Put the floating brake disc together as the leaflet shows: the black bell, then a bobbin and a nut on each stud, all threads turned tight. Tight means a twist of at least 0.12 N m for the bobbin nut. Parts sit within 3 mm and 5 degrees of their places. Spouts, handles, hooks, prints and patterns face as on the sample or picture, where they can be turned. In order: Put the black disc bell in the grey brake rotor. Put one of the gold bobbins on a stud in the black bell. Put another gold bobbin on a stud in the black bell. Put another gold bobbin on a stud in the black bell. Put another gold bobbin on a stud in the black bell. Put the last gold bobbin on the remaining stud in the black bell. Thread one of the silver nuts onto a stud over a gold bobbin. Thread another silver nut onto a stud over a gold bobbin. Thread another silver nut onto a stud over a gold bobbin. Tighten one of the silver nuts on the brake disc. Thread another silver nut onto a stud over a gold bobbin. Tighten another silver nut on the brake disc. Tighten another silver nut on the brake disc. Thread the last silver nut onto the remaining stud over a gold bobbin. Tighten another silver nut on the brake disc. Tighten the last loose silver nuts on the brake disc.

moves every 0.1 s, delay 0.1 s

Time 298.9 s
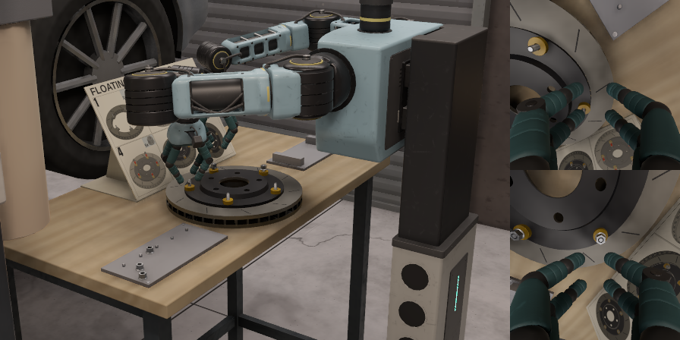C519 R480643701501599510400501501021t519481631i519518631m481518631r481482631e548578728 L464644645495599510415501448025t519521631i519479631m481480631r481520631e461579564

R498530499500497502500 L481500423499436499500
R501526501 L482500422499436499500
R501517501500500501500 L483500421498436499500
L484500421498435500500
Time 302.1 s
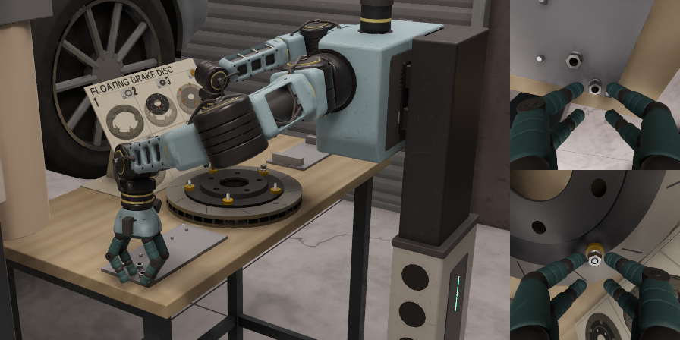C519 R479653701500599511400500498021t519481631i519518631m481518631r481481631e547582727 L449664567497599490595500469025t519521631i519479631m481480631r481520631e495578518

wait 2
Rt500504500i500495500m500494500r500505500 L501500500500499500500t500495500i500505500m500505500r500496500
R501500500500501500500
R501500500500502500500t500504500i500495500r500505500 Lt500495500i500505500m500505500
R501500501500503500500t500504500i500495500m500495500r500505500 Lt500495500i500505500m500505500r500496500
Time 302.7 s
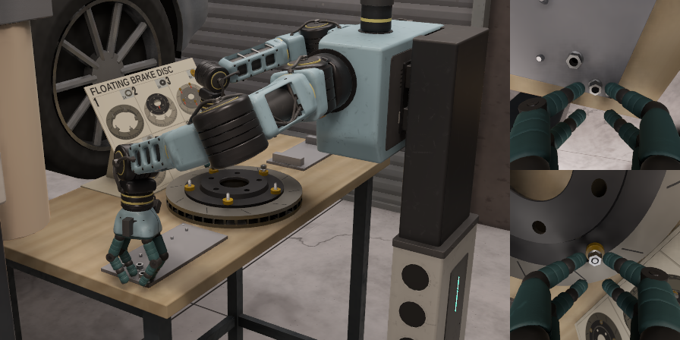C519 R479653701500599511400500499014t519484631i519515631m481514631r481485631e547582727 L449664567497600490595500470018t519517631i519483631m481483631r481518631e495578518

R502500501500504500500t500504500i500496500r500504500 Lt500495500i500505500m500505500r500496500
R502499500500506500500t500501500i500498499m500499499r500501499 Lt500495500i500505500m500505500
R504499500500515500500t500511495i500481491m500482491r500517491 L501500500499501500500i500505500r500496501
R505500499500526500500t500521488i500467479m500469480r500531480 L501499500t500500499i500500499r500496501
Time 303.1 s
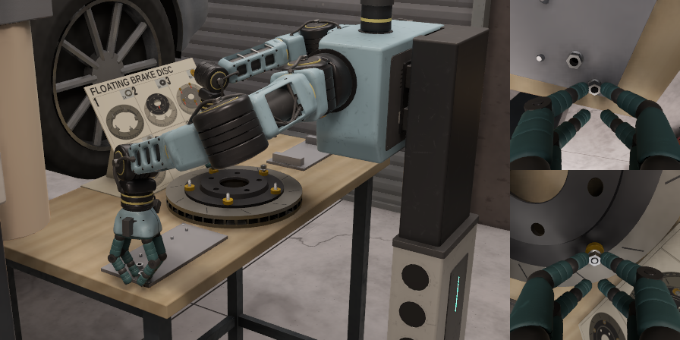C519 R479653701501599511400500505011t519487631i519513632m481511631r481489631e547583726 L449664567497600491595500470010t519512632i519486632m481488631r481514631e495578518

R507500498500543501500t500524486i500463474m500466476r500534476 L502494500t500493497i500510496m500508496r500493497
R509499497500557501500i500464475m500471479r500529480 L504487502t500483491i500525487m500523487r500478488
R509499495500566501500t500524486i500463473m500470477r500530478 L509474510500498501500t500476487i500535478m500532478r500470479
R509499493499569500500i500462472m500469476r500531477 L517463520500495501500t500478488i500533479m500525483r500475483
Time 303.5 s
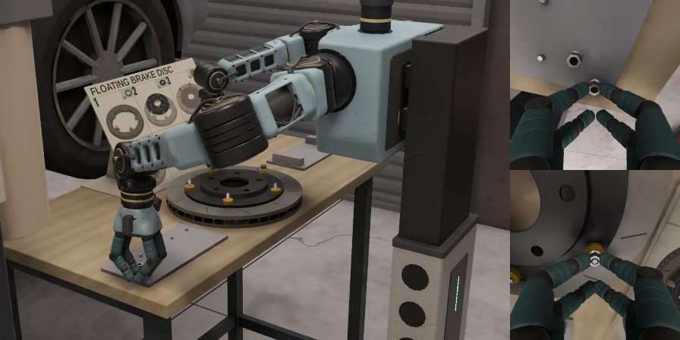C519 R481654700506599509418500557006t519489630i519511631m481504628r481495628e547584726 L449661567497599490595499469007t519511630i519487631m481496628r481507629e496578517

R507499491499570500500 L528458536500492500500t500480489r500476484
R505499490499570500500 L539460549500490500500t500480489i500533479
R503499489500570500500 L546471558500488499500m500524484
R501499489500570500500 L549482561500486499500
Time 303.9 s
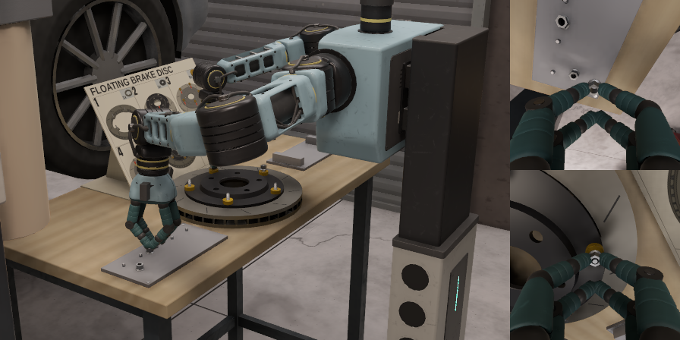C519 R483654697511599501491500600006t519489629i519511631m481505628r481495628e547586726 L460647581497599490598501478006t519510630i519487631m481496628r481506628e492578520

R499499490500570500500 L550492562500486499500t500479489i500534478m500525483r500475483
R497499490499570501500e501505501 L550497562500486500500e445502550
R495499491499570501500e503501502 L551499563501486500500e443501562
R494499493499570501500 L551499563501486500500e448500574
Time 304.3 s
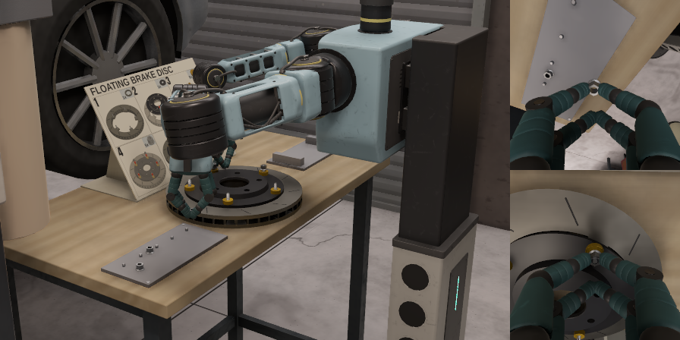C519 R482654694508599493571499571006t519489629i519511631m481505628r481495628e548587727 L477644603499599489600500495006t519510630i519487631m481496628r481506628e474579536

R492499495499570501500 L551499563501486499500e456503584
R491499497500570501500 L551500563501486499500e465504589
R491499499500570501500 L551500564501486499500
R491499501500570501500 L551500563501486499500
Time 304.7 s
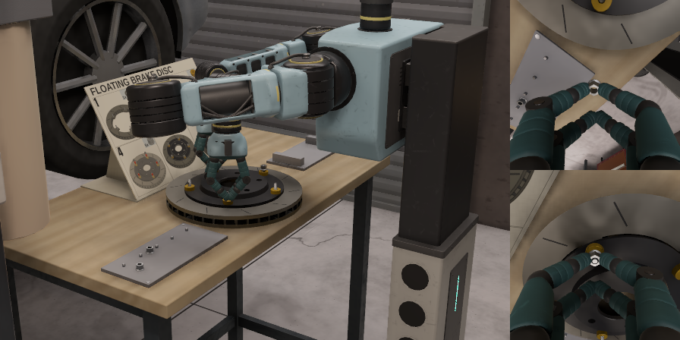C519 R479654692499599490600500491006t519489629i519511631m481505628r481495628e549587728 L494644625501599489599501512006t519510630i519487631m481496628r481506628e460580568

R492498503499570501500 L551499563501486499500t500480490m500524484r500476484
R493498505499570501500 L549500561501487499500
R495498506499570501500 L543501552501489500500
R496499507500571500500 L535502541502491500500
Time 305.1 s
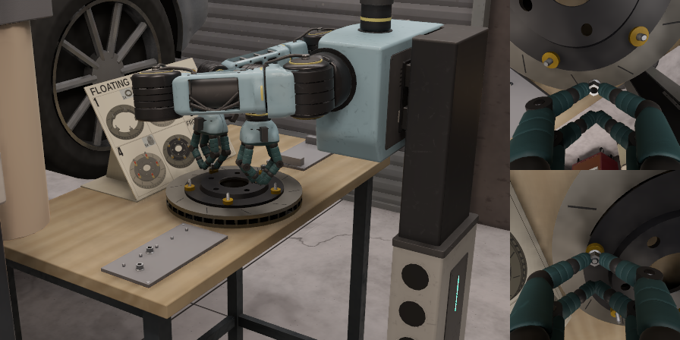C519 R476654694492599494558500418006t519489629i519511631m481505628r481495628e550588728 L511644647503599488596501528006t519510630i519488631m481496628r481506628e463584598

R498499508500571500500 L522506525502494500500e511505530
R500499508500568500500 L511509512i500533479m500523484e506503514
R501499507500557500500 L504508504
R502498505500543500500
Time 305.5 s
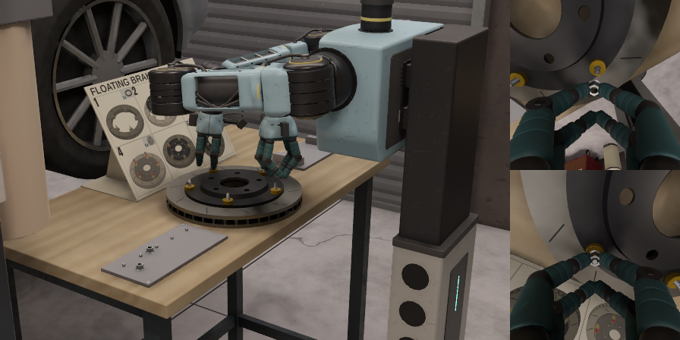C519 R475654698490599502476500403006t519489630i519511631m481505628r481495628e549589728 L519646656503599489594501535006t519510630i519488631m481496628r481506628e466585606

R502498502501525500500
hold
R500499500500503500500
Lt500480490m500523485r500477485
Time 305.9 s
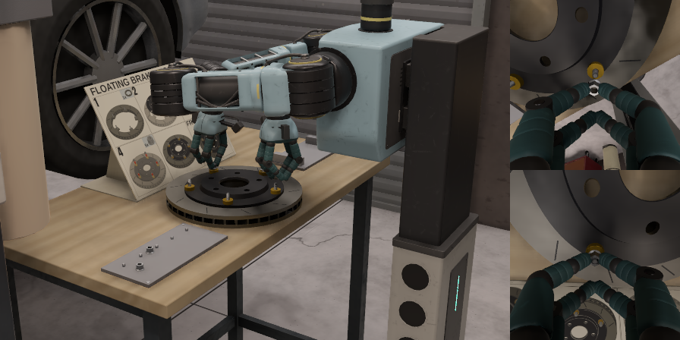C519 R475654699491599506448500414006t519489630i519511631m481505628r481495628e549589727 L519647656503599490594500535006t519510630i519488631m481496628r481506628e466585606

hold
hold
hold
L500500498
hold
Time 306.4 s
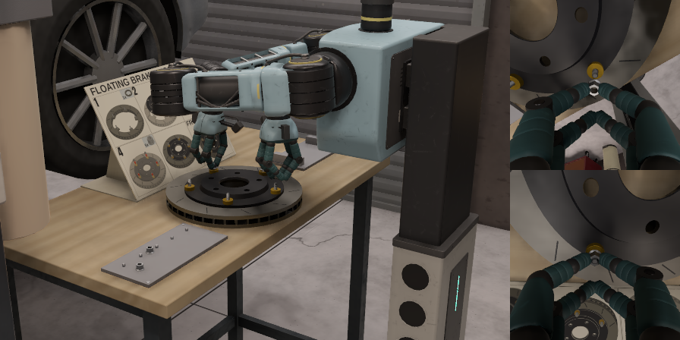C519 R475654699491599505448500414006t519489629i519511631m481505628r481495628e549589727 L519647656503599490594500535006t519510630i519488631m481496628r481506628e466585606

L500500498
hold
hold
L500504503
L500507505
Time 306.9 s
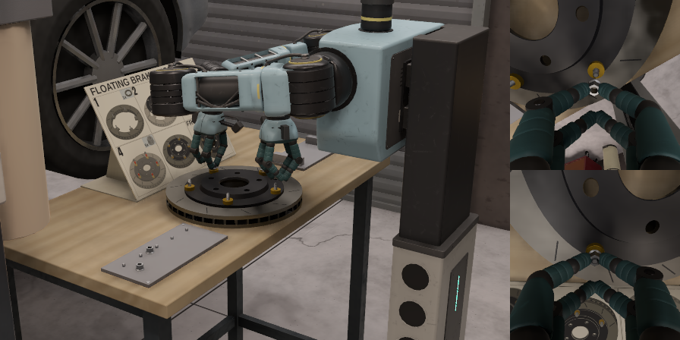C519 R475654699491599505448500414006t519489630i519511631m481505628r481495628e549589727 L519648656503599490594500535006t519510630i519488631m481496628r481506628e466585606

L500508505
L500507502
L500506500
L500506499
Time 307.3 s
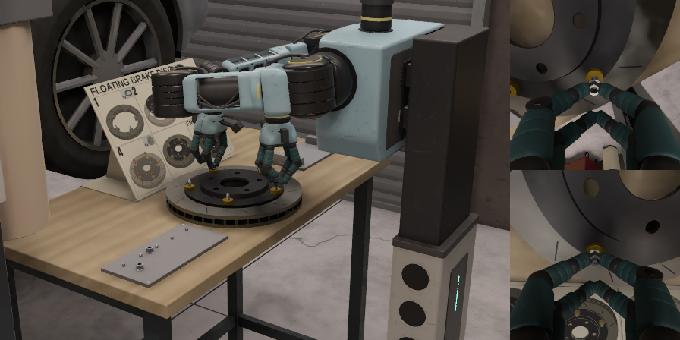C519 R475654699491599505448500414006t519489629i519511631m481505628r481495628e549589727 L519650658503599490594500535006t519510630i519488631m481496628r481506628e466587607

L500506499
Rt499523487i500461471 L501506499
L501506499
L501506499
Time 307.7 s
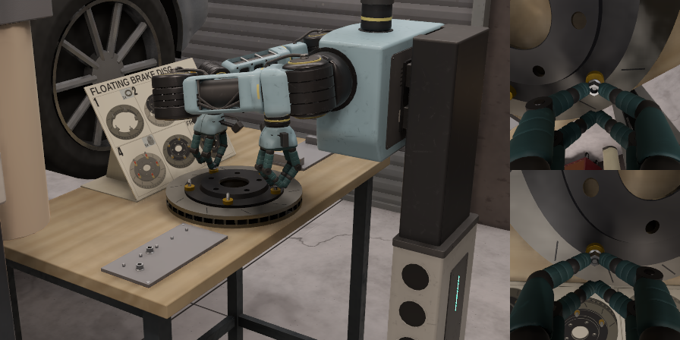C519 R475654699491599505448500414006t519489630i519511631m481505628r481495628e549589727 L519653658503599490594500535006t519510630i519488631m481496628r481506628e467588607

hold
hold
hold
R500498499500499500500t500513494i500478488m500483490r500517490 L498501498500514500500
R500498499500496500500t500501500i500501500m500501500r500501500 L495501498500529500500
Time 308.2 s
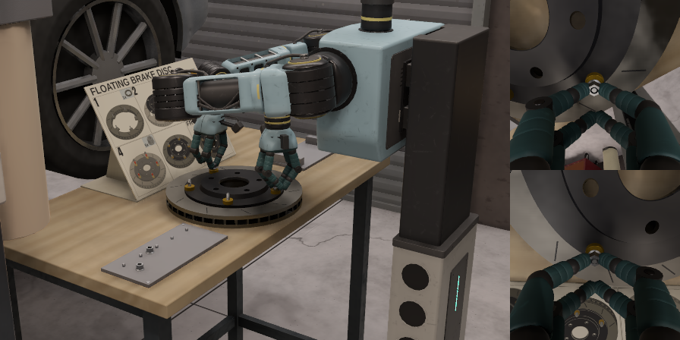C519 R475654699491599505448500415006t518489630i519511630m481505628r481495628e549589727 L519653658503599490594500534006t519510630i519488631m481496628r481506628e467588607

R500499498500488500500t500498500i500502500m500502500r500498500 L493501498500546500500
R499499497501478500500t500496500i500504500m500504500r500496500 L491501499500557500500e500491503
R499499494501462500500 L490501501500564500500e500487504
R499500491500447500500 L491501503499566500500
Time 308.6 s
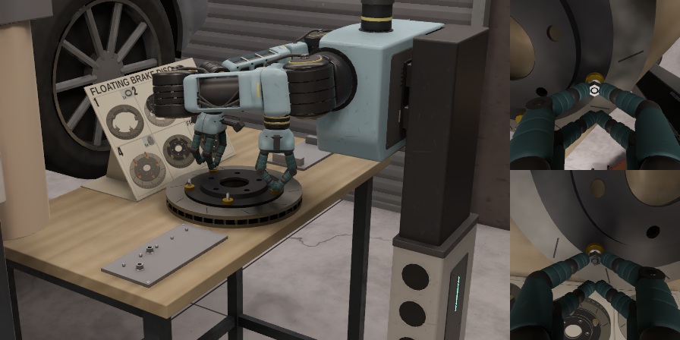C519 R475654698490599504465500407013t518485630i519514631m481508629r481492628e549589728 L516653658498600491598500478006t519511630i519488630m481496628r481506628e467585608

R501500490500438500500i500502500m500503500r500497500 L492501505499566500500
R502500490500435500500m500502500 L493501506500566500500
R504499491501434500500 L495501507500566501500e500489502
R506499492501433500500t500501500i500501500m500504501r500497501 L496501508500567501500e500487502
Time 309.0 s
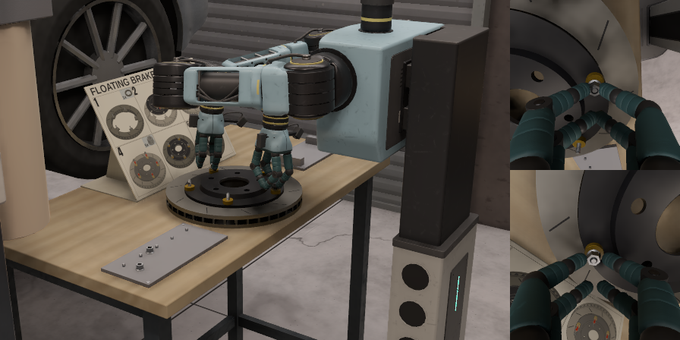C519 R475654695490599496538500408017t518484630i519516631m481511629r481489628e550588728 L513653660492600495551500414006t519511630i519488630m481496628r481506628e466582608

R508499493500433500500t500500501i500501500m500505502r500496502 L498501509500567501500
R509500494500434500500t500499501i500501500m500506502r500495502 L501501509500566500500
R510500496500434500500 L503501509500566500500
R510500498500434500500t500499500r500497501 L504501508500566500500e500492500
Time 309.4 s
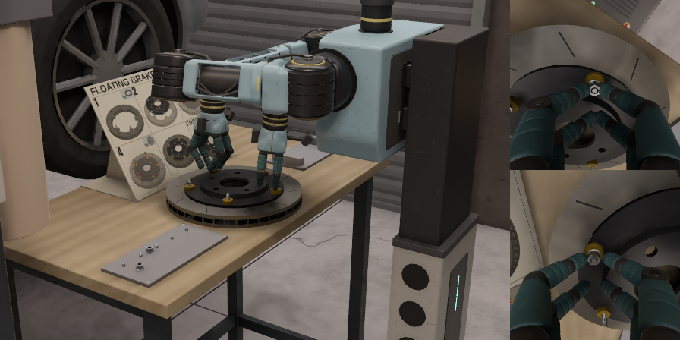C519 R478654692496599490594500466018t518483631i519517631m481515630r481485630e549588728 L513653663491600503472500404006t519511630i519488630m481496628r481506628e466578609

R510499500500434500500r500498501 L506501507500567501500e499492499
R510499502501434500500t500499500m500501500 L508501506501567501500e501492501
R509500504501433500500r500498500 L509501504501567500500
R508500505500433500500m500501500r500499500 L510501502500566500500
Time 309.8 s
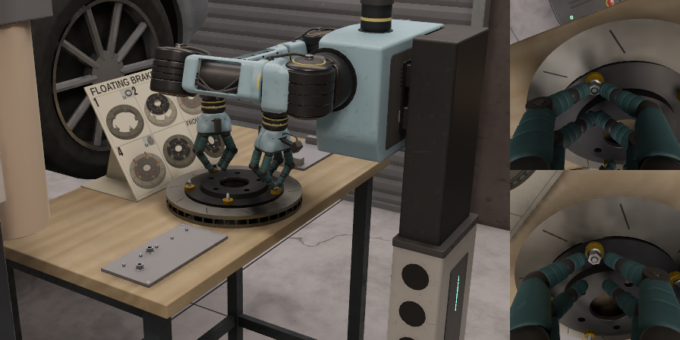C519 R481654693505599491589500545019t518482631i519517631m481517631r481483631e548587727 L515653666496599509410500456006t519511630i519488630m481496628r481506628e466575609

R507500507500434500500 L510501500500566500500
R506499508500434500500 L510501498501566500500
R504499508501434500500 L510501496501567500500e501497501
R502499508501433500500 L509501494501567500500
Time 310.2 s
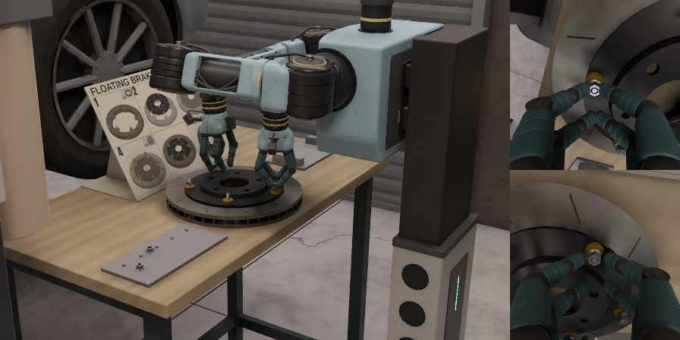C519 R484654696510599497527500596019t518482631i519517631m481518631r481482631e548586727 L518654666504599509406501535006t519511630i519488630m481496628r481506628e466574608

R499500508501433500500 L508501493500567500500
R498500508500434500500 L507501491500566500500
R496499508500434500500 L505501490500566500500
R494499507501434500500 L503501489500564500500
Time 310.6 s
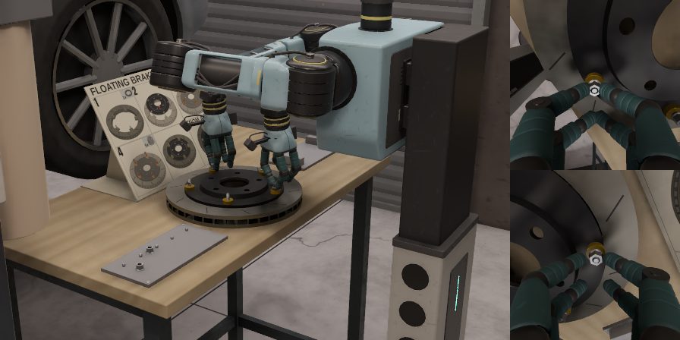C519 R483654699508600505447500585019t518482631i519517631m481518631r481482631e547584726 L521654664510599504462500592006t519511630i519488630m481496628r481506628e467574609

R493499505501434500500 L501501491500555500500e501498502
R492499503501436500500 L500501492500542499500
R493500501500445499500 L500501495500525499500
R495500500501458499500 L500501497500512500500
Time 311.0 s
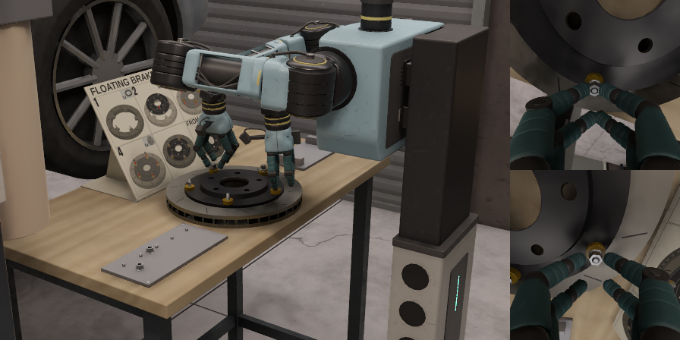C519 R480654701502599510402500521019t518482631i519517631m481518631r481482631e547583727 L521654661510599497523500597006t519511630i519488630m481496628r481506628e467573610

R497499499500475500500
R499499499
hold
hold
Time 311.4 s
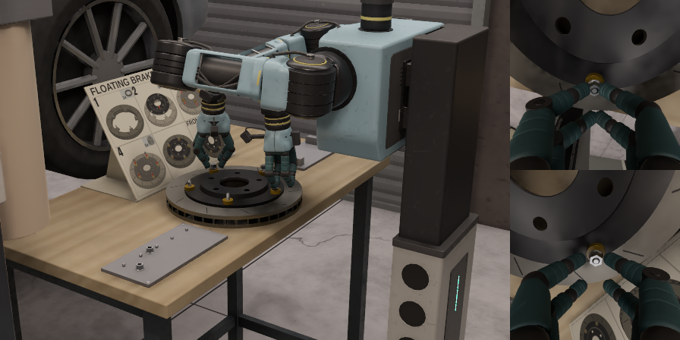C519 R479654701499599510400500491019t518482631i519517631m481518631r481482631e547583727 L521654661510599497530500596006t519511630i519488630m481496628r481506628e467573610

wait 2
R500499499
hold
R500500498
R500500498
hold
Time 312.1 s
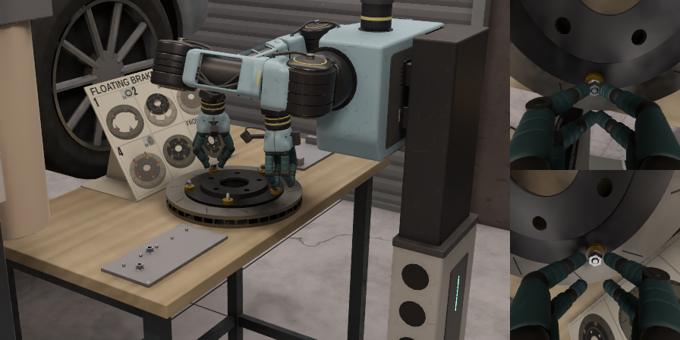C519 R479654701499599510400500491019t518482631i519518631m481518631r481482631e547583727 L521654661510599497529500596006t519511630i519488630m481496628r481506628e467573610

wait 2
R501499500501501500500t500504500i500495500m500496500r500504500 Lt500490496i500518492m500512494r500488494
R501499500501502500500 Lt500501500i500501500m500501500r500501500
R501499500500504500500t500504500r500504500 L500500498t500502500i500498500m500498500r500502500
R501499500500506500500t500504500i500495500m500496500r500504500 L500499498t500504500i500496500m500496500r500504500
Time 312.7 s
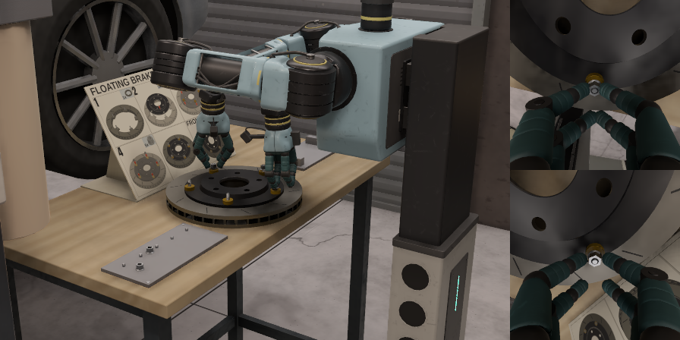C519 R479654701499599511400500493013t518485631i519514631m481515631r481485631e547583726 L521654661510599497529500596009t519512631i519487631m481496628r481508629e467573610

R503499500500515500500t500504500i500499500m500496500r500504500 L500495498500499500500t500507500i500492500m500490501r500507501
R505499499500526500500t500501500i500498500m500499500r500501500 L499488497500496500500t500508500i500492500m500488502r500509501
R507500497500543500500t500512494i500481491m500483492r500517492 L493480491500486500500t500506500i500495500m500489502r500509502
R508500496500558500500t500522487i500466478m500470480r500531480 L485476485500473500500t500502500m500492501
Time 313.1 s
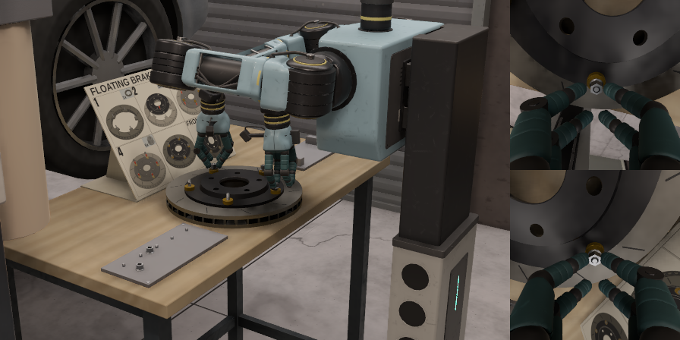C519 R480654701502599510401500516011t518487631i519513632m481512631r481488631e547583726 L521651660510599497526500596023t519520631i519480631m481486629r481515630e466571607

R509500494500567500500t500526484i500462472m500466475r500534475 L476481475500458500500m500495501r500504501e485486455
R508499492500570501500t500522487i500465476m500474482r500526481 L468488468500447500500e486488445
R507499490500571501500t500525486i500462473m500471479r500530478e499503499 L463495464499440500500e488493438
R505499489500572500500t500526485i500460470m500469477r500531476 L460498463499438499500e493497435
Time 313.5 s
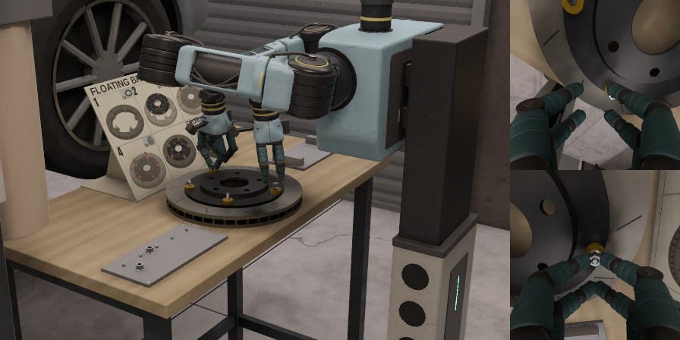C519 R483654699508599506444500583006t518489630i519511631m481505627r481495628e547585726 L511645652510599503474500596025t519521631i519479631m481480631r481520631e461567589

R502499489499572500500t500526484i500459469m500469476r500532475 L458500461499437500500e498500432
R500499488499571500500i500460469 L457500460499436500500e504502432
R498499489500571501500 L456500458499436500500e510505430
R496499489500571500500t501525485i500460470m500470477r500531476 L454500457499436500500e517508434
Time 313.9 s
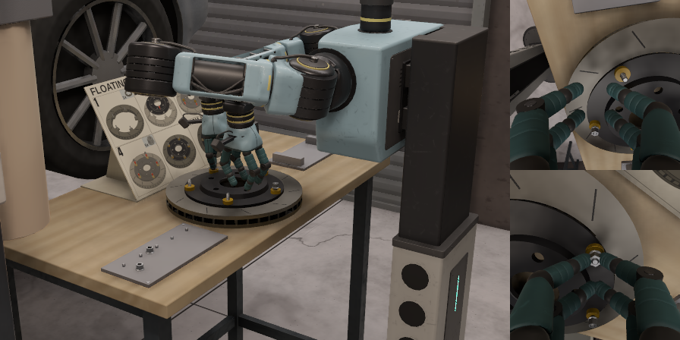C519 R483654695510599497529500596006t518489630i519511631m481505627r481495628e547586726 L496645638506599509413501549025t519521631i519479631m481480631r481520631e462568564

R494499491500571500500 L454501454499436501500e522510434
R493499492499571501500 L454501453499436501500
R491499495500572501500 L454500451499436501500
R491499497500572501500 L454501449499436501500
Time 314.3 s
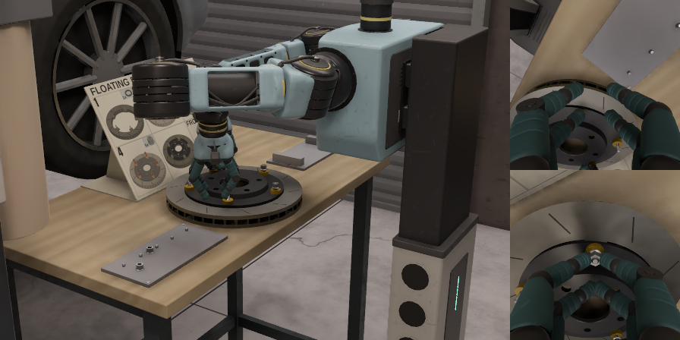C519 R481654693504599491593500538006t519489630i519511631m481505627r481495628e548587727 L478645623498599511404501473025t519521631i519479631m481480631r481520631e471572540

R490499499500571501500 L455500447498436500500
R491499501500571501500 L457500446498436500500
R492498504499571501500 L459500445498436500500
R493498505499571501500 L460502444499436501500e530513477
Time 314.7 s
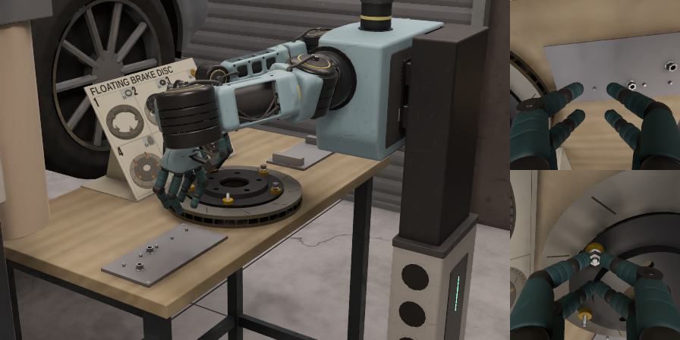C519 R477654693496600491588500452006t519489630i519511631m481505627r481495628e549588727 L462645604492600506452501412025t519521631i519479631m481480631r481520631e484577526

R495499507500571501500 L462509444499436501500e526513482
R496499508500572501500 L465517446499439501500e518510488
R498499509500572500500t499526484i500460469m500469476r500531475 L472528454498447500500e509506495
R500499509500569500500 L479534464498459500500
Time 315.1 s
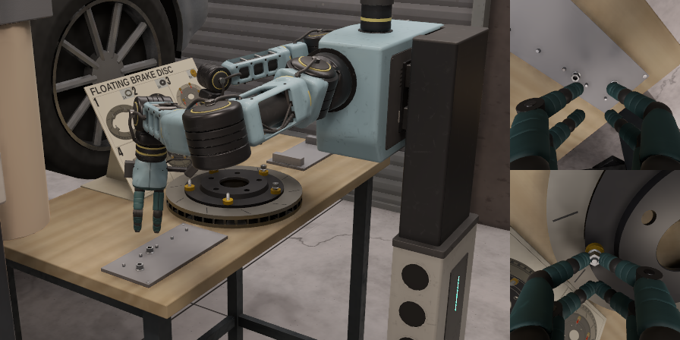C519 R475654696490599498518500402006t519489630i519511630m481505627r481495628e550589728 L448649585491600498527501404025t519521631i519479631m481480631r481520631e492581520

R502499507500558500500 L487531477499475501500
R503498505500543501500t500528484i500460468m500468475r500532474 L495523488499487501500
R502498503500525501500t500528483i500460467m500468474r500533473 L499512495
hold
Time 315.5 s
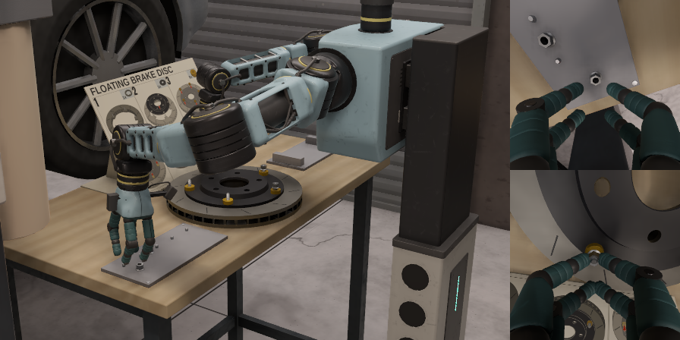C519 R475654699491599505453500412006t519488630i519510630m481505627r481495628e550590727 L444659578492600494555500416025t519521631i519479631m481480631r481520631e491582521

R501499500500504500500
hold
hold
hold
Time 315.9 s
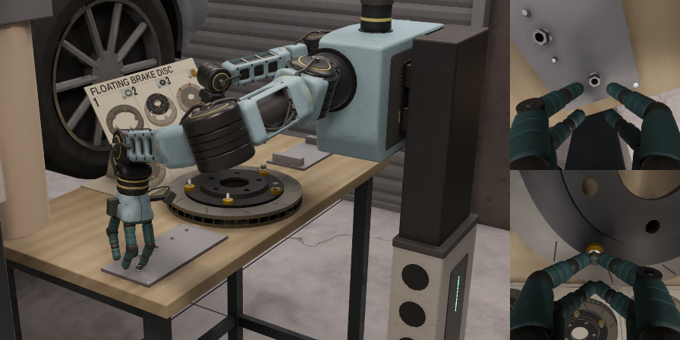C519 R475654699491599505448500415006t519488630i519510630m481505627r481495628e549590727 L444660577492599494555500417025t519521631i519479631m481480631r481520631e491582521

hold
hold
L502499501
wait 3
L501505499
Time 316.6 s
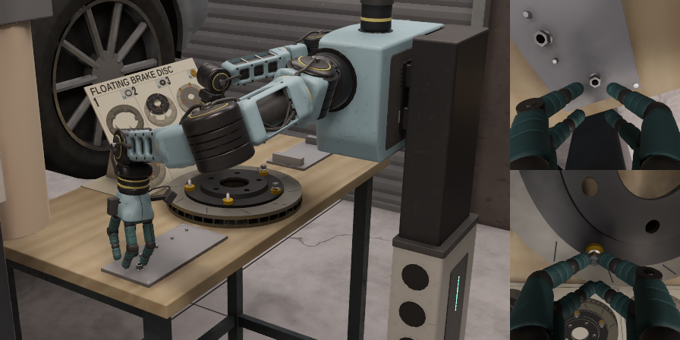C519 R475654699491599505448500415006t519488630i519510630m481505627r481495628e549590727 L444659578492599494555500417025t519521631i519479631m481480631r481520631e491582521

L501510499
L501512499
L501510500
hold
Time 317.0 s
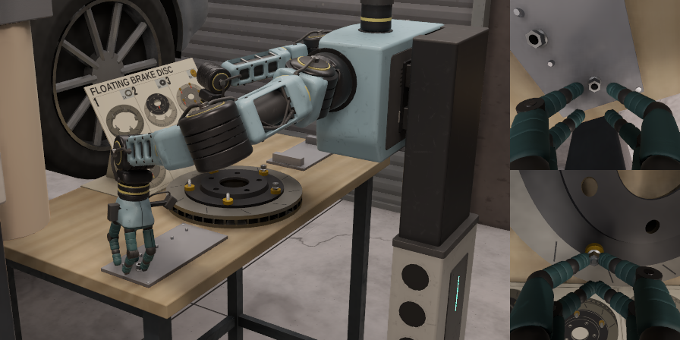C519 R475654699491599505448500415006t519488630i519510630m481505627r481495628e549590727 L444663578492599494555500416025t519521631i519479631m481480631r481520631e489581522

L501502500
hold
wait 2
R500498499500498500500t500522489i501467478m500474482r500526482e498497499 Lt500496500i500504500m500504500r500496500
R501498499500496500500t500508497i500488494m500490495r500510495e497496499 L502500500500499500500
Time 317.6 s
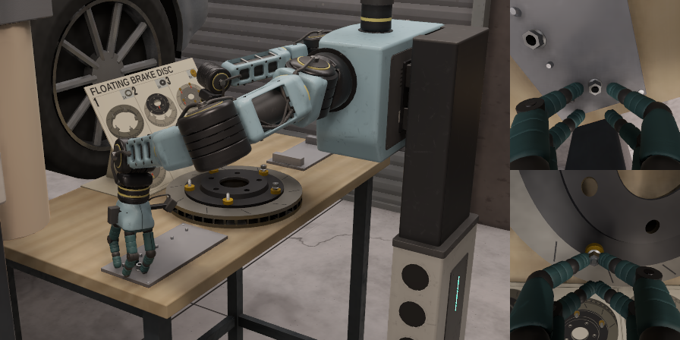C519 R475654699491599505448500415006t519488630i519510630m481505627r481495628e549590727 L444664578492599494555500417024t519520631i519480631m481480631r481520631e489581522

R500499498501488500500t500499500i500501500m500501500r500499500 Lr500496500
R500499496501478500500t500497500i500503500m500503500r500497500 Lt500496500i500504500m500504500r500496500
R500499494500461500500t500496500i500504500m500504500r500496500 Lt500496500i500504500m500504500r500496500
R500499492500446500500 L501500500500501501500m500504500r500496500
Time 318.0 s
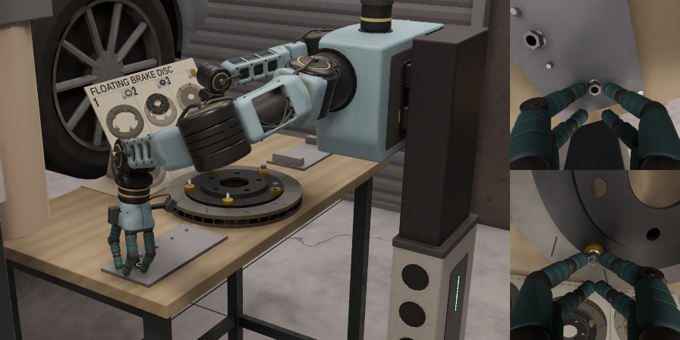C519 R475654697490599503471500404013t519484631i519513631m481508628r481492628e549589727 L444664578492599494556500417015t519515631i519484631m481485631r481515631e489581522

R501500492500437500500t500499499 Lt500496500i500504500m500504500r500496500
R503500491500434500500 L501499500500501500500t500496500i500504500m500504500r500496500
R505500492500433500500 L501494500
R506499492501433500500t500501500i500502500m500503501r500496501 L502488502500499500500t500490496i500516493m500515493r500485493
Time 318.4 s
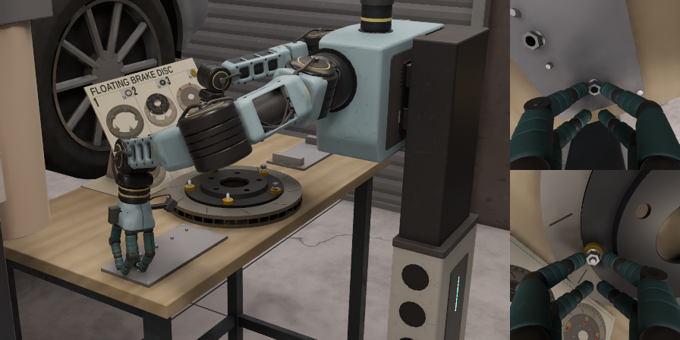C519 R475654694491599495549500413016t519483630i519515631m481510628r481490628e550588728 L444663578492600494555500416010t519512631i519486631m481489631r481511631e489581522

R508499494500433500500t500500501i500503500m500506502r500494502 L507476508500494501500t500480488i500532480m500530481r500470481
R510499495500433500500t500499501m500507502r500493502 L514465517500486501500t500476485i500537474m500532476r500467476
R511500497500432500500m500506502r500494502 L525459531500475500500t500480488i500533479m500526482r500474482
R511500499500432500500 L535460544500465499500t500479489i500535478m500528481r500472481
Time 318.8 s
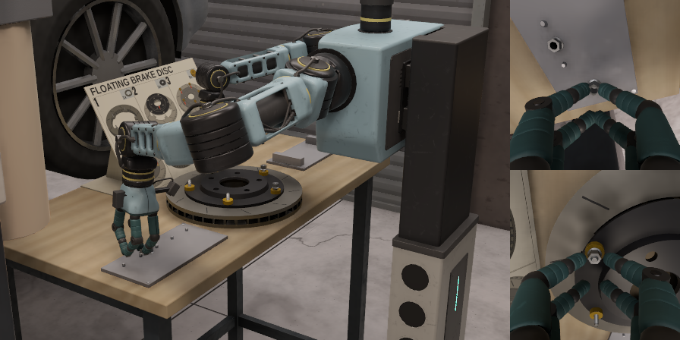C519 R478654692498599490597500477019t519483631i519518631m481516630r481484630e549588727 L448653583492599493567501426006t519510629i519488630m481495628r481505628e489581522

R511500502500433500500m500503501 L542469553500459499500t500477487i500537474m500530478r500470478
R510499504500433500500 L546480558499455499500i500538474r500469477
R510499505500433500500 L548490560500453500500
R509500506500433500500 L549496561500453500500
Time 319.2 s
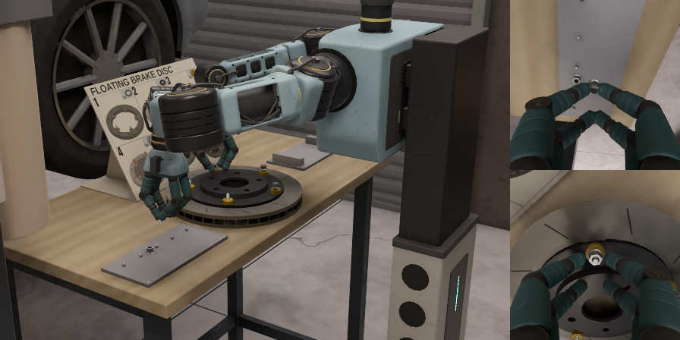C519 R481654693506599491582500557020t519482631i519518631m481518631r481482631e548588727 L463644603496599490596500470006t519510629i519488630m481495628r481505628e476575534

R508500507501433500500r500499500 L550499562501453499500
R506500508500433500500 L550500564501453499500
R504499509500432500500 L549500565501453499500
R502499510500432500500 L548500563501455499500e479497573
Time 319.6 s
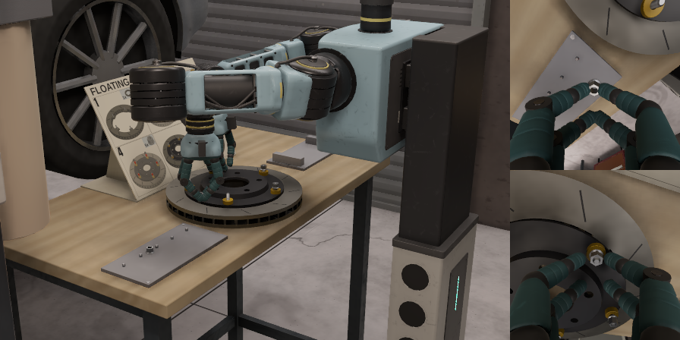C519 R483654696510599499512500599020t519482631i519518631m481518631r481482631e547586726 L480644625502599489596501528006t519510629i519488630m481495628r481505628e463572558

R500499510501433500500 L541501554501462499500e488499564
R498499509501433500500 L532502541501470500500i500537474r500470478
R496499508500433500500 L520506525501481500500
R494499506500433500500 L510509512
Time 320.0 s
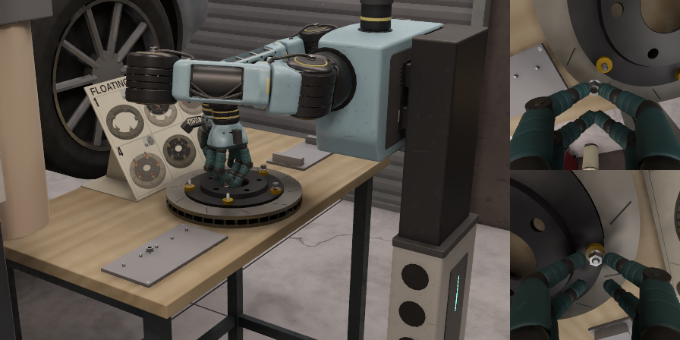C519 R483654700508599507434500575020t519482631i519518631m481518631r481482631e547584726 L492645641506599491578501563006t519510629i519488630m481495628r481505628e460572578

R492500504500433500500 L504508504
R492500503501435500500
R493500501501445500500 L501501500501500500500
R495499501501458500500
